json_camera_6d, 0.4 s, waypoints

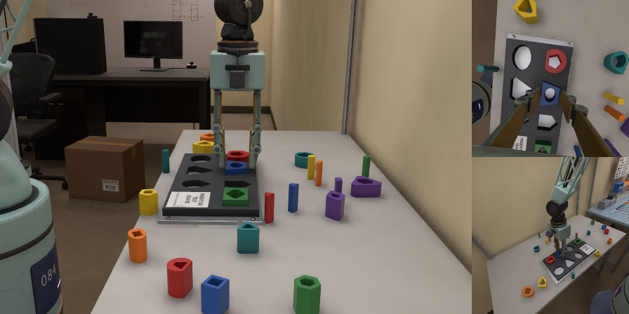R 3 -1 1105, -1 96 29, 100 1 -2, 55. Base. Camera 378, 1 -96 -29
{"arm": {"position": [0.003, -0.001, 1.105], "rotation": [0.019, -0.292, 0.956, 1.000, 0.013, -0.016], "gripper": 0.055}, "base": [0.000, 0.000, 0.000]}

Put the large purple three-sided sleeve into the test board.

{"arm": {"position": [0.030, -0.064, 1.132], "rotation": [0.135, -0.291, 0.947, 0.991, 0.043, -0.128], "gripper": 0.077}, "base": [0.000, 0.000, 0.000]}
